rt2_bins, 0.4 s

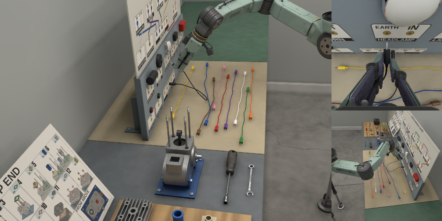R 841 87 156, 56 -1 -83, -1 -100 0, 11. Base. Camera 513 1501 812, 24 -82 -52, -97 -23 -8

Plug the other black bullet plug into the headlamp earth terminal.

0 142 128 129 128 128 128 255 128 128 128
